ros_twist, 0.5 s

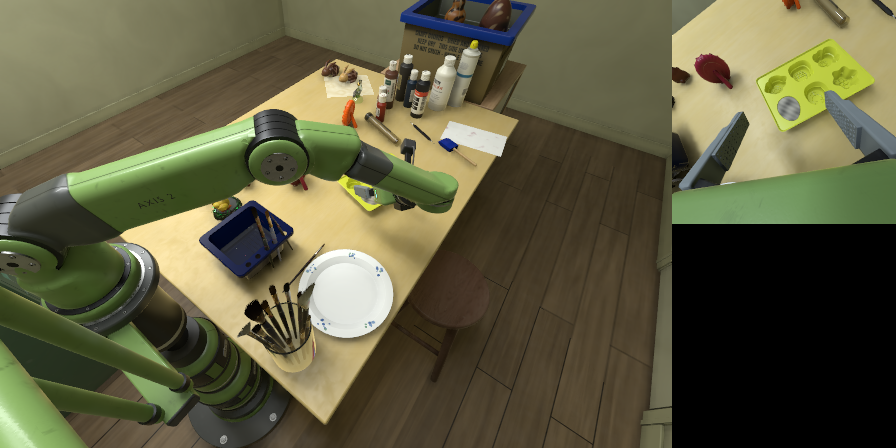R 528 -218 118, 44 63 -65, 82 -57 0, 104. Camera 60 -435 619, 49 36 -79, 60 -80 0

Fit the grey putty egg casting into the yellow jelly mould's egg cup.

finished: true
